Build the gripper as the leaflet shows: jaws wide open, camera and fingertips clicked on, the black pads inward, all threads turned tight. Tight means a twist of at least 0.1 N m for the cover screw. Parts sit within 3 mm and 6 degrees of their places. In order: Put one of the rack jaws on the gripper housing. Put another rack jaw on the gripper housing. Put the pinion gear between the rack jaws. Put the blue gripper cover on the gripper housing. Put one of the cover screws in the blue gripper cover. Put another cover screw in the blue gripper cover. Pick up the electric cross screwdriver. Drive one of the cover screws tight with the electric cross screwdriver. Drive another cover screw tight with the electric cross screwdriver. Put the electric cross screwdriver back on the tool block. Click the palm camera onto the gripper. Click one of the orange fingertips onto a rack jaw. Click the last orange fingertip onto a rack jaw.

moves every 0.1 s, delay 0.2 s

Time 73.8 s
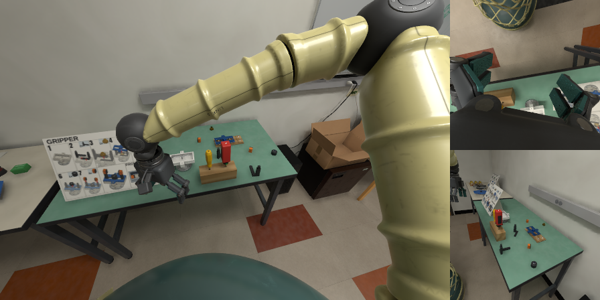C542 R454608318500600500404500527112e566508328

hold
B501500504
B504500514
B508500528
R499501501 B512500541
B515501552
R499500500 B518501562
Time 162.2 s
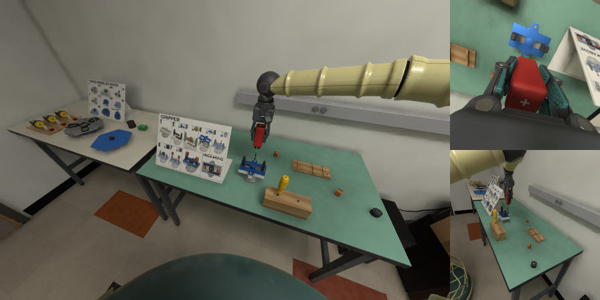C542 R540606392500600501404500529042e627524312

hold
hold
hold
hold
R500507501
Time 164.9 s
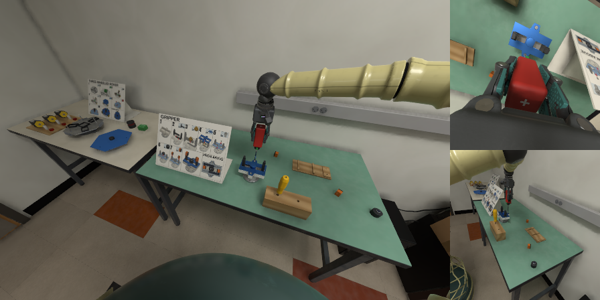C542 R540606391500600501403500525042e628525312

R500487500501502500500
R506484499501503500500
R515486498500503500500
R526490497
R535493493500502500500
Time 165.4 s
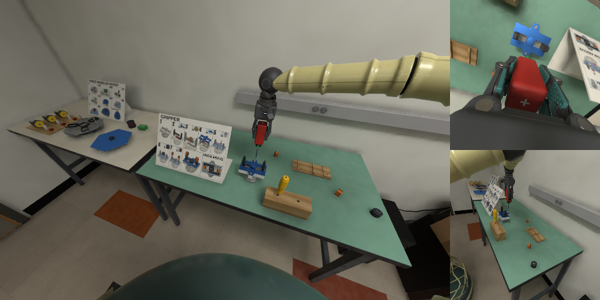C542 R542602391500600502404499528042e629523310

R541496484
R544497475
R541498464500501499500
R536499456499502499500
R533499451499502500500
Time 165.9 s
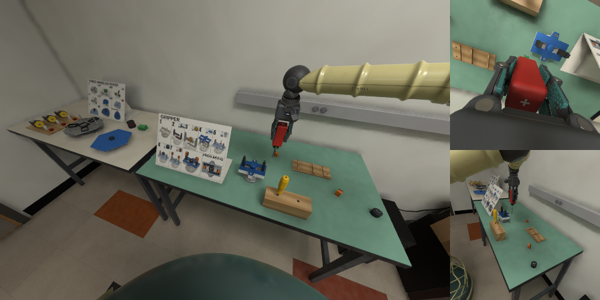C542 R563599383500600502405499530042e642524297

R532499449
R528500449499501500500
R521502449
R509504450499502499500
R499506452
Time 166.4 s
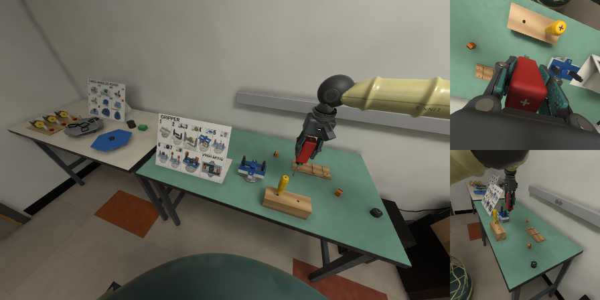C542 R580600356499600502406499533042e661527271

R493509459
R491511469
R492510482499501500500
R495507491
R497503497
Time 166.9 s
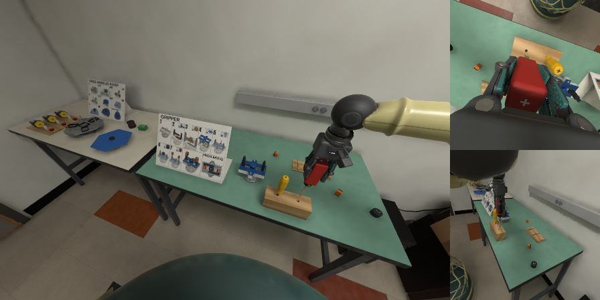C542 R579605335501600502406500534042e669530256

R499500499
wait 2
R499499500
R499501500
R499504500
R499505500
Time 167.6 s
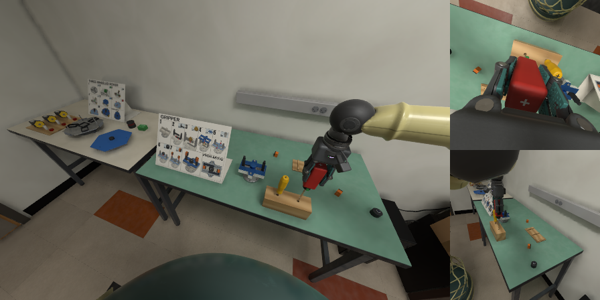C542 R578607333500600502406500535042e669530256

R499504499
R499504499
R499504500
R499505500
R499505500
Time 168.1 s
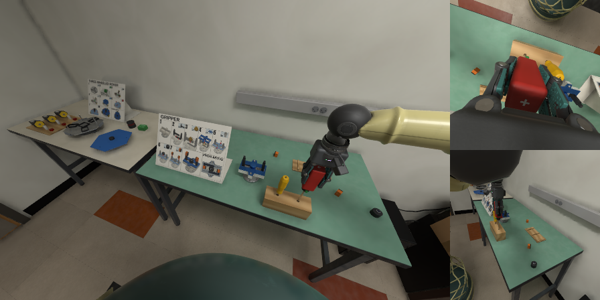C542 R578610333500600502406500535042e669531257

R500505500
R500504500
hold
R499500500
hold
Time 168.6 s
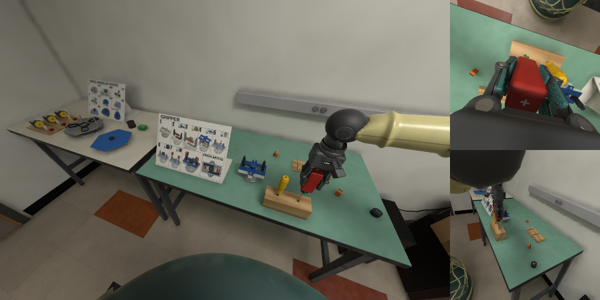C542 R578613333500600502406500535042e669532258

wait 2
R500501499
R499505499
R499509500
R500513500
R500515500500499500500
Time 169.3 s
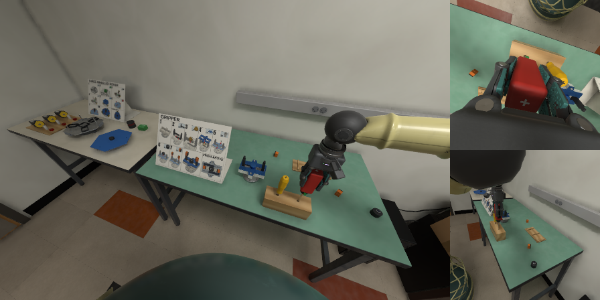C542 R578614333500600502406500535042e669533258

R499515500
R499513500
R500509500
R500504500
R499502500
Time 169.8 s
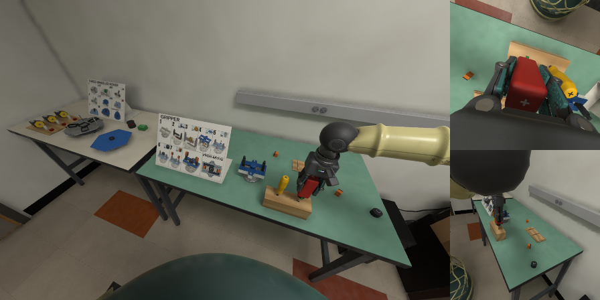C542 R578622333500600501406500534042e669536260

hold
hold
hold
R500499499500500500518
hold
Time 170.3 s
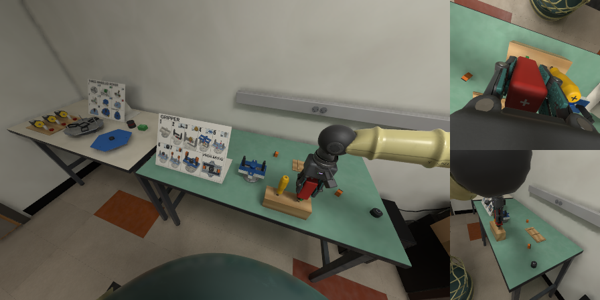C542 R578624333500600501406500534042e670536261

hold
R499500500
R499498500
R499493500
R500484500e501499495
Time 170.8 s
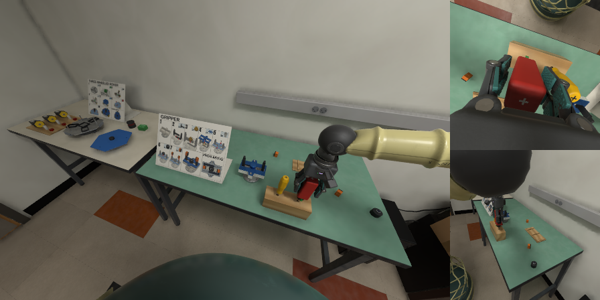C542 R578624333500600501406500534060e670536261

R500476500
R501469500500501500500
R503464500500502500500
R511464500500505500495
R523469499500510500500
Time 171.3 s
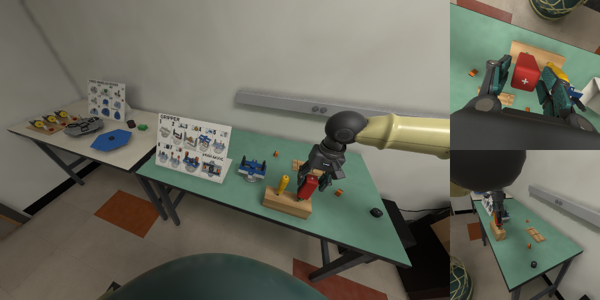C542 R578614333500600502406500535060e670533258

R536477498499515500500
R546486497499520500500
R551499496499524500500
R553512496500525500500
R553523497500526499500
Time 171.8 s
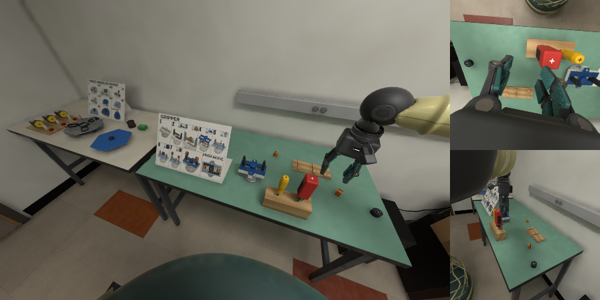C542 R596599332500600501419499559055e674534243

R551532497499526499500
R549537497499526499500
R549539497500526499500
R549539496500526499500
R549539496500526499500e506529478
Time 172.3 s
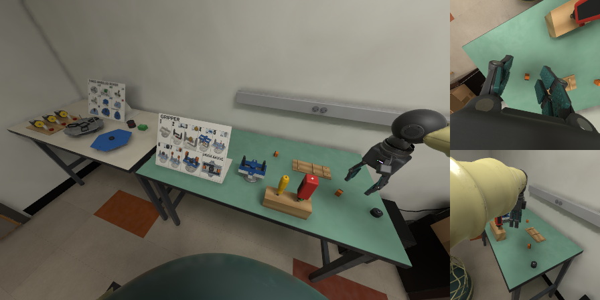C542 R621612330500600500452500588055e680548226

R548539496500525499500
R547538497500525499500
R544534497500524499500
R539531497500521499500
R532526498501517499500
